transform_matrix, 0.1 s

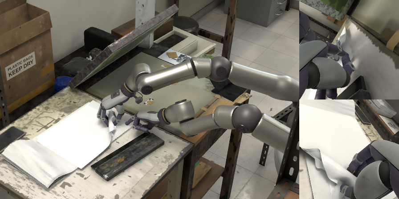R 778 -271 26, 1 4 -100, 100 5 1, 9, tips 18 40 134, 24 64 136, 5 68 136, -13 67 134. L 671 -218 6, 40 10 -91, -70 68 -23, 0, tips 36 -86 104, 30 -126 132, 6 -27 83, -11 -25 77. Camera 771 1292 1321, -7 -80 -60, -100 6 4
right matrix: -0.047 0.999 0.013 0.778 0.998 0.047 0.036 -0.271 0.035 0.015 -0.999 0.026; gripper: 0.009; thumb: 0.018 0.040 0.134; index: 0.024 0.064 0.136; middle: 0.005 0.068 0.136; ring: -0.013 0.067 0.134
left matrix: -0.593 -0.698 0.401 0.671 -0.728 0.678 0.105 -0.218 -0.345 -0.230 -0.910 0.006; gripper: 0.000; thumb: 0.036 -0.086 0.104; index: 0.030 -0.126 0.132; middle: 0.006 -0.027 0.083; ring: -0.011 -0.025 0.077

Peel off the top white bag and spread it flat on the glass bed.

right matrix: -0.047 0.999 0.021 0.781 0.998 0.047 0.040 -0.270 0.039 0.023 -0.999 0.022; gripper: 0.000; thumb: 0.018 0.046 0.132; index: 0.024 0.059 0.135; middle: 0.005 0.066 0.136; ring: -0.013 0.065 0.134
left matrix: -0.595 -0.699 0.397 0.670 -0.725 0.680 0.109 -0.218 -0.346 -0.223 -0.911 0.004; thumb: 0.037 -0.086 0.104; index: 0.030 -0.122 0.133; middle: 0.005 -0.027 0.083
